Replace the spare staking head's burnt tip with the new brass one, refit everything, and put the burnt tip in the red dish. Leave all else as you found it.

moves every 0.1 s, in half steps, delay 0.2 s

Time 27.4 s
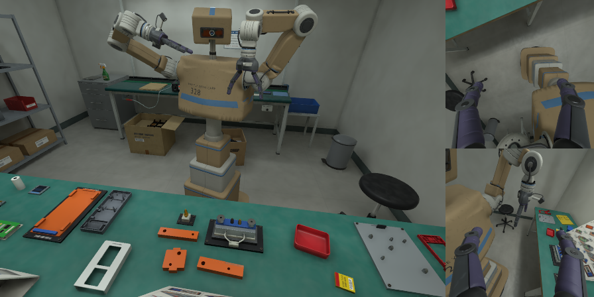C531 R465524478592537491495488401126t500426646i500574647e374519536 L528564468500600499409500541127t500575646i500426647e583494491

B526526518
B531532522
B536536526
B540541529
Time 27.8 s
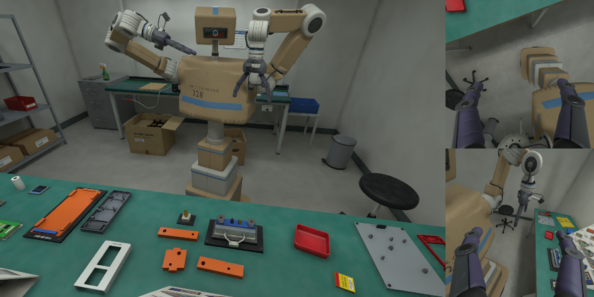C531 R475524462593537496500488401126t500426646i500574647e380519516 L538564455500600500407500536127t500575646i500426647e591494481

B542543531
B545546532
B545546532
B543544531
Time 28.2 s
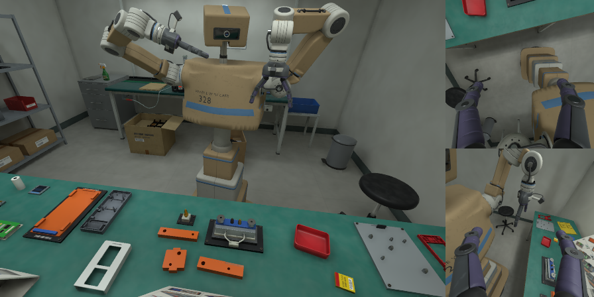C531 R492524437593537504509488401126t500426646i500574647e393519482 L555564436500600500404500528127t500575646i500426647e607494467

R501496508 B542543531
B538539528
B534534524
B529529521
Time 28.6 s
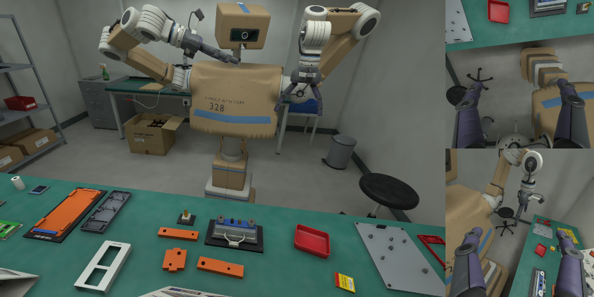C531 R512524414592538513518488402126t500426646i500574647e408518450 L575564418500600500402500519127t500575646i500426647e623494454

B524523517
B518517512
B510510507
hold
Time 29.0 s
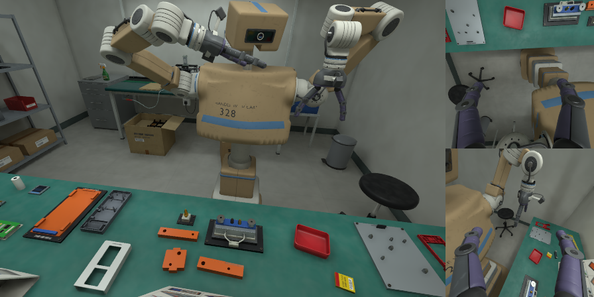C531 R524524401591538518523488403126t500426646i500574647e418519432 L587564409500600500401500514127t500575646i500426647e633494448

hold
hold
hold
hold
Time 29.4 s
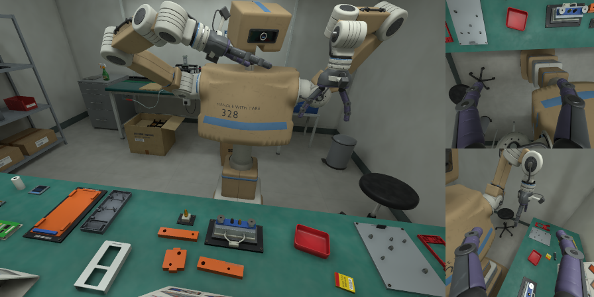C531 R525524401591538518524488404126t500426646i500574647e420518430 L588564409500600499401500514127t500575646i500426647e634494447

hold
hold
hold
L500498503
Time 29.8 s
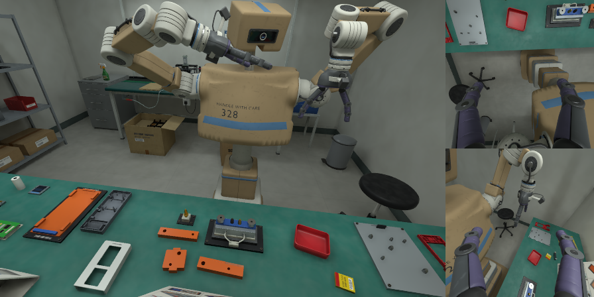C531 R525524400591538518524488404126t500426646i500574647e420519430 L588564408500600500401500513127t500575646i500426647e634494447

L503498497499500501500
L509496490495498506500
L517496481491496510500e523512510
L527496473488496513500e532516518
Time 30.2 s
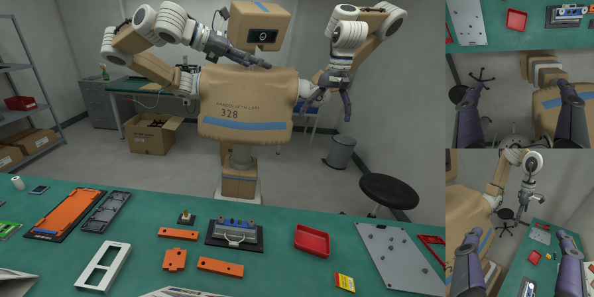C531 R525524400591538518524488404126t500426646i500574647e420519430 L589564407498600498401498513127t500575646i500426647e635495447

L536498462484496518500e542524522
L544500456481494521500e552534522
L551504452479494524500e559546523
L554510449477494525500e562556523
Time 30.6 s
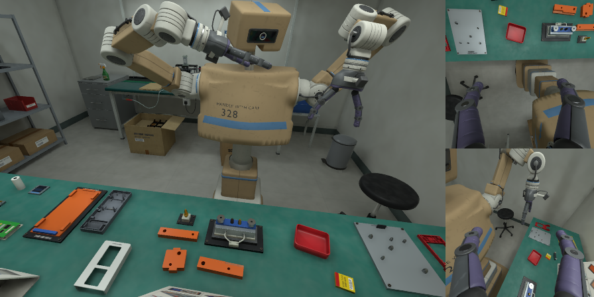C531 R525524400591538518524488404126t500426646i500574647e420518430 L596564398485598488401486510127t500575646i500426647e644501452

L556520446475494526500e564566522
L556532446473496527500e565578517
L551544446473498524500e564590509
L536556447474500523500e555596495
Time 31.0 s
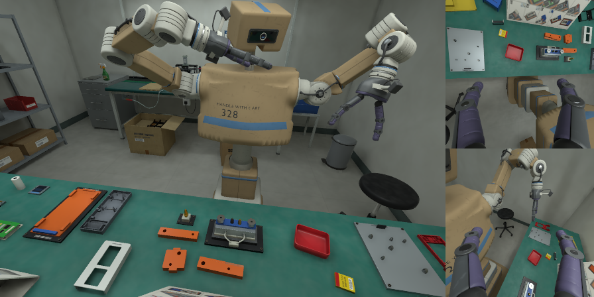C531 R525524400591538518524488404126t500426646i500574647e420519430 L607568386466589471406468511127t500575646i500426647e659515456

L520568448477502520500e546600484
L500578449480504517500
L479584452480508514500e526602462
R497498503 L456586456481512510500e514598448
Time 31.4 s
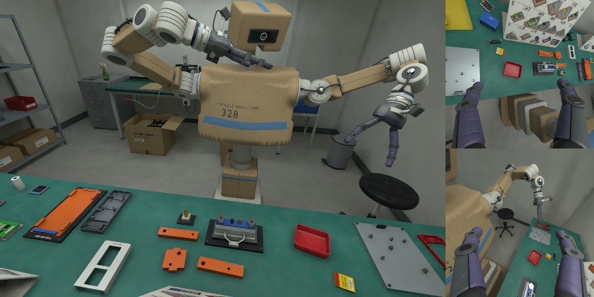C531 R525524400591538518524488404126t500426646i500574647e420519430 L612582374452577458413455519127t500575646i500426647e669537454

L438584464483516504500e506590439
L425580471484520500500e495584434
Re501500499 L417572480484522497500e484570430
L413566487484524494500e479556430
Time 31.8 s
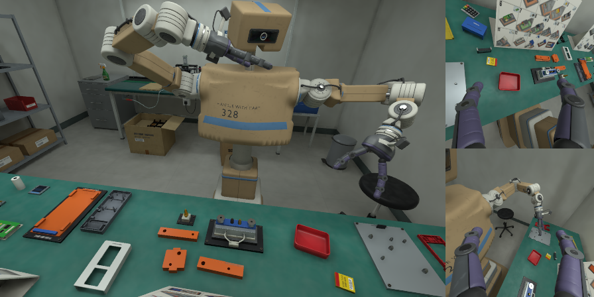C531 R525524400591538518524488404126t500426646i500574647e420519430 L600601365443569456418454535127t500575646i500426647e670556441

L413558492485524490500e473544431
L422548500487522488500e469534435
L429540504487522488500e471528445
L441532506488518489500e473514452
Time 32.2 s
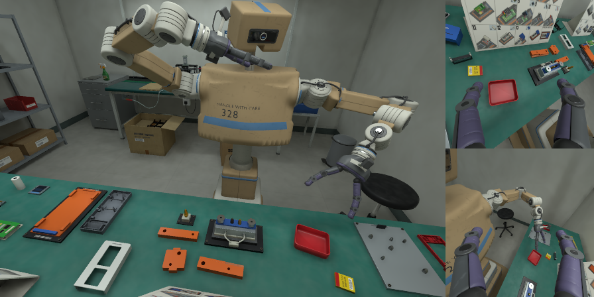C531 R525524400591538518524488404126t500426646i500574647e420519430 L582614363440569460423464553127t500575646i500426647e665566427

L454524507490516491500e478508462
L468516506493512493500e480508471
L479510506495508493500e486506480
L488504505
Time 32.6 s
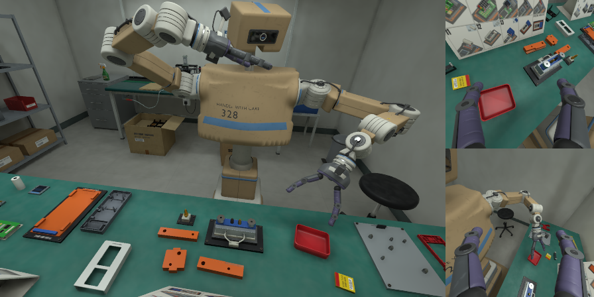C531 R525524400591538518524488404126t500426646i500574647e420519430 L572620363440570462428473564127t500575646i500426647e661568419

hold
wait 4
L499494504
hold
hold
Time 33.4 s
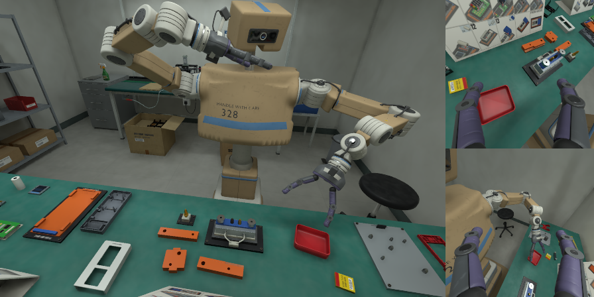C531 R525524400591538518524488404126t500426646i500574647e420518430 L571621364440571463429475565127t500575646i500426647e660569418

L499496501
hold
R497500503501502501500t500505500i500494500 Lt500495500i500506500
R490512502512508505500t500512500i500488500 Lt500488500i500512500
R483526498525516511500t500511500i500489500 L499496501t500488500i500511500
R474542496539528519500t500509499i500490499 L497496503499500501500t500491500i500511500
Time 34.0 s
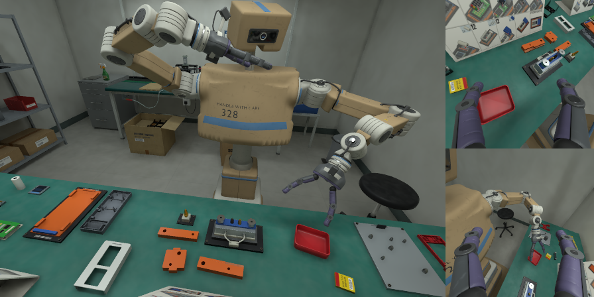C531 R525525400591538517523490403124t500429646i500570647e419519431 L571621364440571463429475565125t500571646i500430647e660569418

R470554495550538523500t500507500i500489500 Lt500494500i500511500
R464562495555544522500t500506500i500489500 Lt500495500i500511500
R463566494556546521500t500506500i500488500 Lt500495500i500511500
R461568492556550521500t500506500i500489500 Lt500493500i500511500
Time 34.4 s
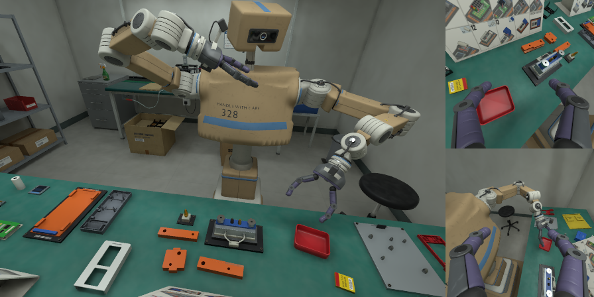C531 R520535398588546510500522402096t500442646i500555647e414520434 L571620364440570462429474566097t500558646i500445647e660569419

R463568491556554521500t500507500i500489500 Lt500492500i500511500
R464566492555556517500t500508500i500495500 Lt500492500i500510500
R463568494553558512500t500508500i500495500 Lt500492500i500505500
R463568494552560511500t500508500i500496500 Lt500492500i500503500
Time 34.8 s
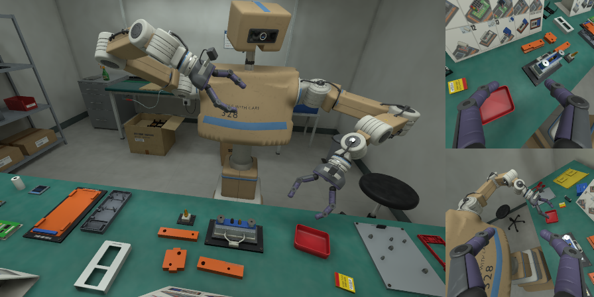C531 R512550396583556499461557427074t500450646i500541647e410523437 L571620364440570462429474566075t500549646i500458647e660569419

R464568492550560507500t500508500 L499496501t500492500
R464568492547562504500t500508499i500483497e485514511 Lt500498500i500509499
R464566492546562503500t500503500i500499500 Lt500487498i500525494
R463568494545566500500 Lt500498500i500499500
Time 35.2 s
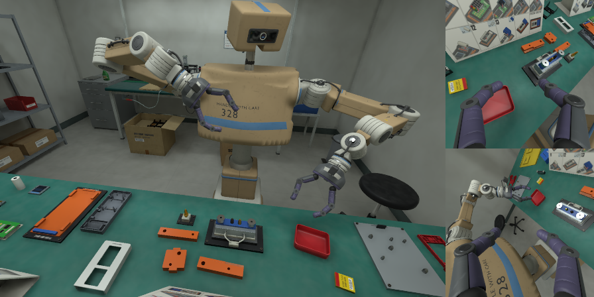C531 R504566393576563487435573477059t500461646i500537647e405528439 L571620364440570462429474566061t500540646i500463647e660569418

R463568494544566496500
R464568492541568493500
R464568492541570490500 Lt500502500
R466568494538568488500e490520502
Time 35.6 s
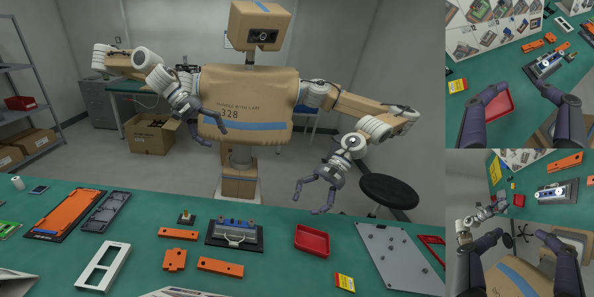C531 R496581391568569474439572534057t500462646i500536647e402533441 L571620364440570462429474566054t500537646i500466647e660569418

R464570492535570485500
R465570491532568483500
R470572489530568481500
R477568487528570477500
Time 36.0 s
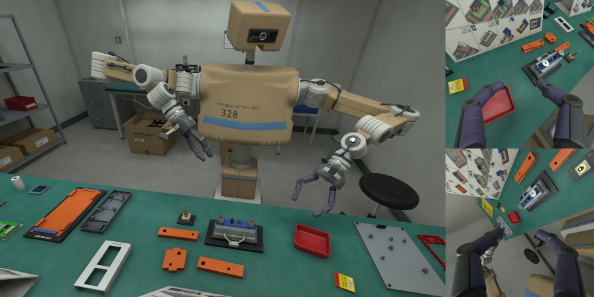C531 R488597388558572461475561575057t500462646i500537647e399539441 L571620364440570462429474566058t500538646i500464647e660569418

R485562487527572473500
R495554485525570472500e516524466
R503546481525568472500e529510456
R510532482532564473500
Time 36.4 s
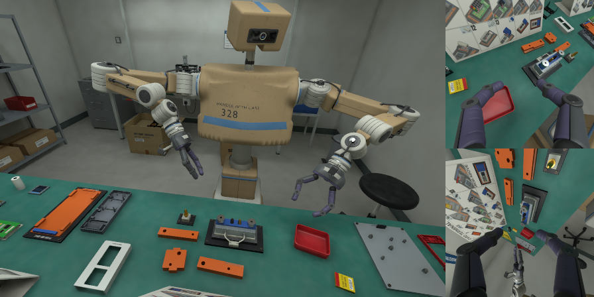C531 R484611384548572449528542586057t500463646i500537647e401546436 L571620364440570462429474566058t500538646i500463647e660569418

R512518487542558473500
R515512486547560475500
R516510488547560477500
R519508488545562479500
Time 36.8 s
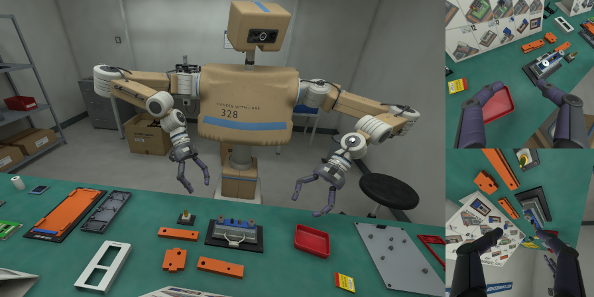C531 R485618380539577449570511570057t500463646i500537647e410543426 L571620364440570462429474566058t500538646i500463647e660569418

R520506486543564482500
R526504483540566485500
R529504483540568485500e570488460
R533506481538570488500e573490463
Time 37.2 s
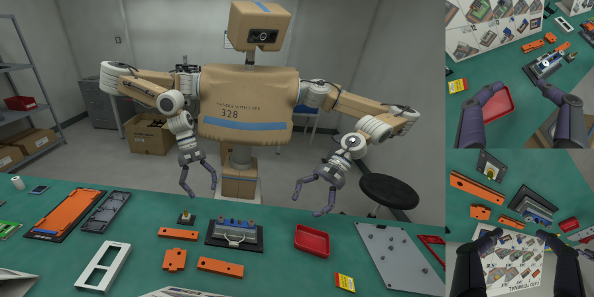C531 R489621377530587461594482530057t500462646i500537647e422539417 L571620364440570462429474566058t500538646i500463647e660569418

R536506478536572489500e577498464
R537508479534572492500
R533510481531572495500
R529514486530572497500
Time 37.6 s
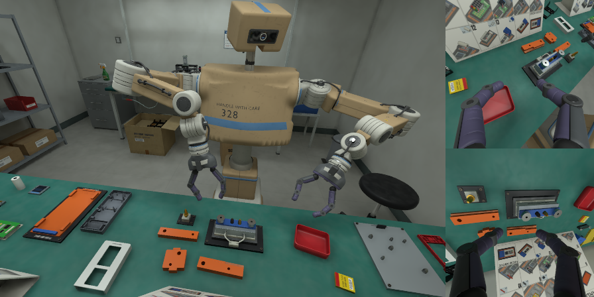C531 R497623372520594473592473473057t500463646i500537647e438539410 L571620364440570462429474566058t500538646i500463647e660569418

R525516487527572500500
R519518490524574503500
R515520492522574506500e577514491
R510522495519570506500e576510495
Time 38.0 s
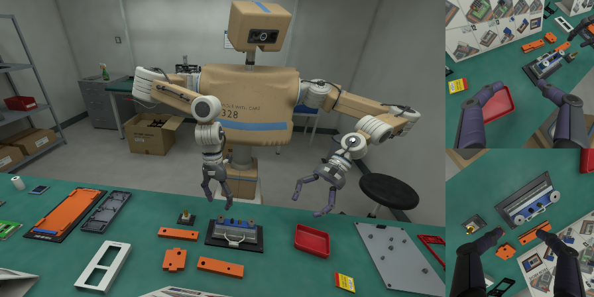C531 R503627369510599487564483425057t500463646i500537647e454543405 L571620364440570462429474566058t500538646i500463647e660569418

R505518497515558508500e565514499
R501514499510542506500
R499508501504526504500
R497504503501514501500e521498503
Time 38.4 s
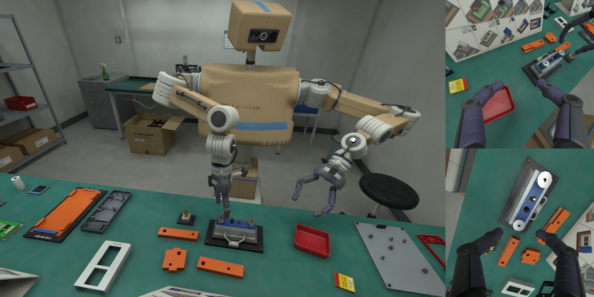C531 R505631368502600498522498402057t500463646i500537647e467546405 L571620364440570462429474566058t500538646i500463647e660569418

R497500503501506501500
hold
hold
hold
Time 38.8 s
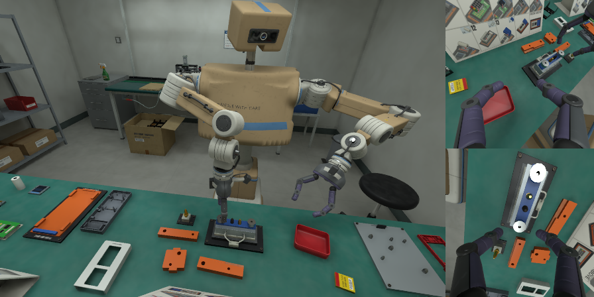C531 R505633368500600500512500401057t500463646i500537647e470545405 L571620364440570462429474566058t500538646i500463647e660569418

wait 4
R498496506
R496496507
hold
hold
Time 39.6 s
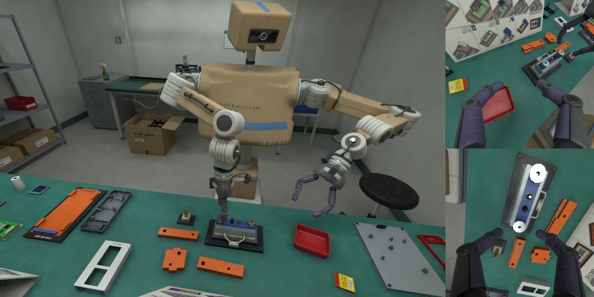C531 R505632368500600500512500401057t500463646i500537647e469545405 L571620364440570462429474566058t500538646i500463647e660569418

hold
R497512503t500511500i500489500
R497528503t500512500i500488500
R497532503499500499500t500512500i500488500
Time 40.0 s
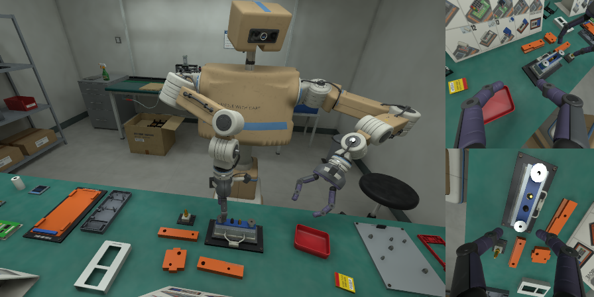C531 R505633368500600500512500401052t500465646i500535647e469546405 L571620364440570462429474566058t500538646i500463647e660569418

R497526503t500511500i500488500
R497518503t500508498i500488497
R499510504t500504500i500495500
R499504504t500508497i500489496
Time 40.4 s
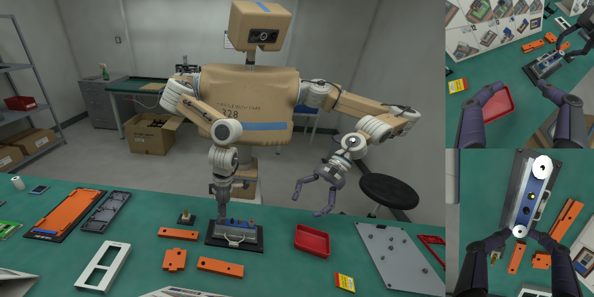C531 R505640368500600500512500401023t500480646i500520647e469550404 L571620364440570462429474566058t500538646i500463647e660569418

Rt500518493i500475489
Rt500526487i500462479
Rt500526487i500462479
hold
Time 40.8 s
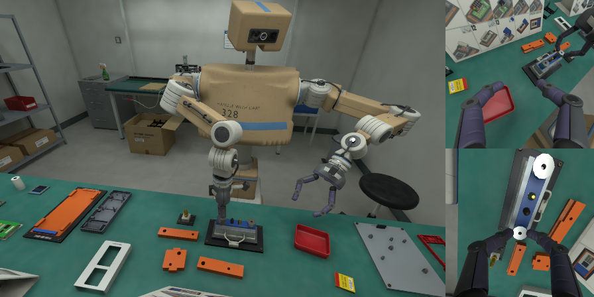C531 R505640368500600500512500401019t500482645i500518645e469550404 L571620364440570462429474566058t500538646i500463647e660569418

R498506506501492501500t500519491i500468482
R498506506500450500500t500517492i500470484
R498506506500404500500t500516492i500472485
R498506506500384500500t500515493i500474486e512478505
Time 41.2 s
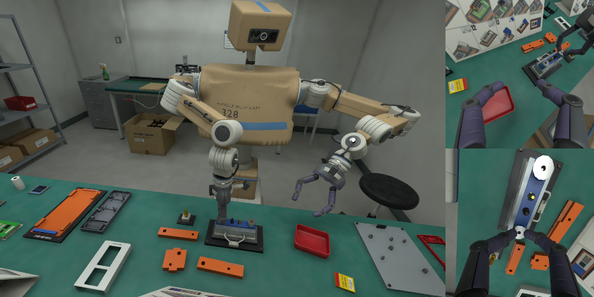C531 R505639367500600499527499404010t500487643i500514644e469549405 L571620364440570462429474566058t500538646i500463647e660569418

R498506506501378501500t500514494i500475488
R496506504501378501500e511496502
R496506504500378500500t500513494i500476488e506508500
R496506504500378500500i500477489e501508499
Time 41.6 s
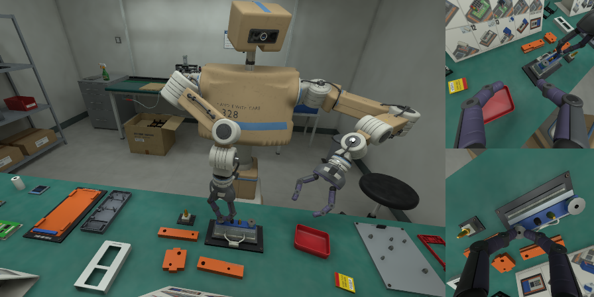C531 R505639368500600500591500459010t500487643i500514644e471545406 L571620364440570462429474566058t500538646i500463647e660569418

R497506503499378501500t500512495i500478490e504510498
R497506503499378501500i500479490
R499506501500376500500t500511495e501506499
R499506501500378500500i500480491e501510499
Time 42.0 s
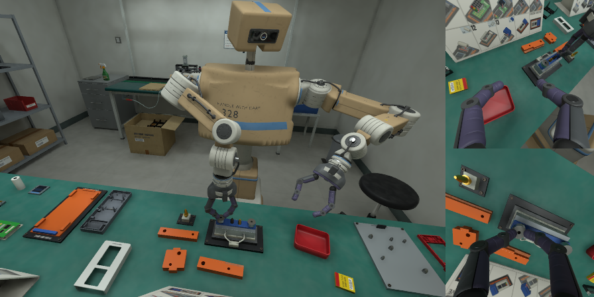C531 R505639368500600500589500546010t500487643i500514644e471544406 L571620364440570462429474566058t500538646i500463647e660569418

R499506501500380500500e501508499
R499506501500376500500t500511496e501506499
R501506501500378500500e504510498
R501506501500376500500e501506499
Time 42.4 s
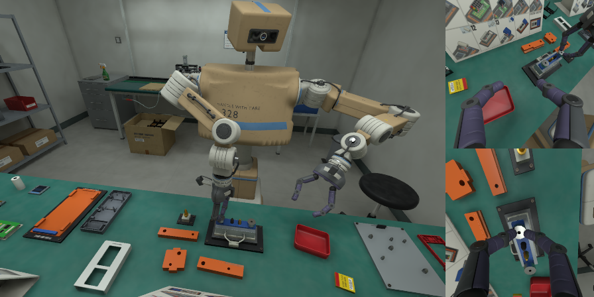C531 R504639368500600500521500598011t500487643i500514644e471545405 L571620364440570462429474566058t500538646i500463647e660569418

R502506504500376500500t500510496i500481492e501508499
R502506504500376500500t500509496i500482492
R502506504501378499500t500508497i500483493e503502500
R502506504501378499500t500507497i500484493e500514497
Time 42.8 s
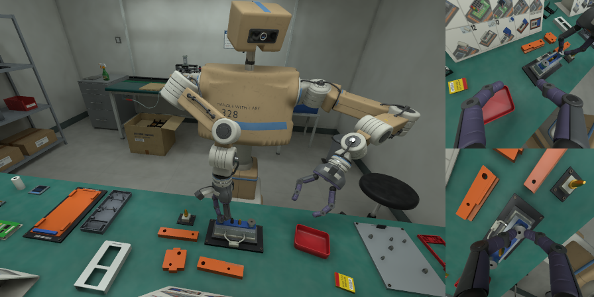C531 R504639368499600499436500577011t500487644i500515645e471544406 L571620364440570462429474566058t500538646i500463647e660569418

R503506505500376500500i500484494e504512498
R502506507500376500500i500485494e506508500
R502506507501376499500e503504500
R500506506501378499500e501508499
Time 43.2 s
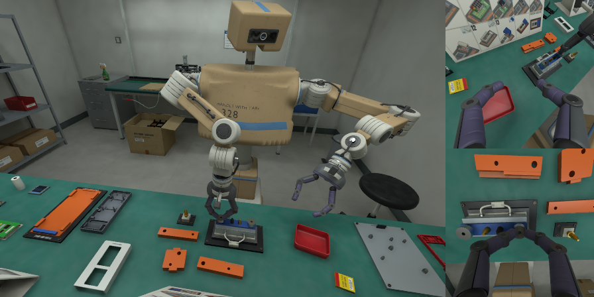C531 R504639367500600499400499498011t500487643i500515645e471545406 L571620364440570462429474566058t500538646i500463647e660569418

R499506507500386500500
R499506507500426500500
hold
hold
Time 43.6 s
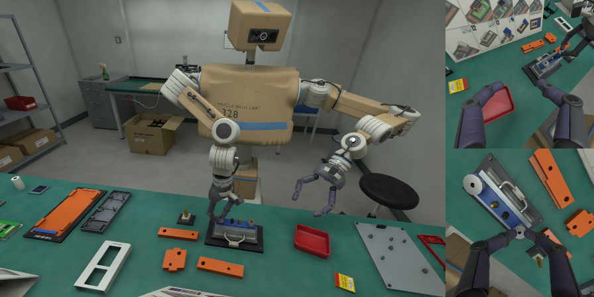C531 R505639367500600499428499431011t500487643i500515645e471543406 L571620364440570462429474566058t500538646i500463647e660569418

hold
R497498503500500500500
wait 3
R499502504t500506497i500486494
R500504506503506500500t500501499i500494497
R499506507503548500500t500493502i500504501
